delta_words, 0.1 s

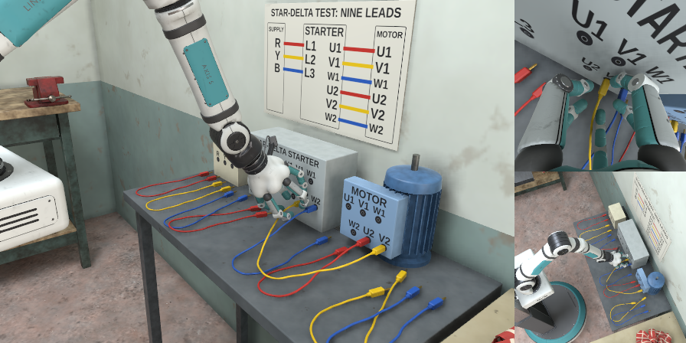R 83 424 926, 55 76 34, 31 19 -93, 44, tips 0 -30 146, 36 -11 149, 18 25 146, -18 25 146, -29 -10 147. Base. Camera 493, 0 35 94, 100 0 0

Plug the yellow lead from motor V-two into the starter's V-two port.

R left 9 up 15 near 8 tipaway 0 close 8t500503499i489503496m497495498r503496498l506502498 B500500500
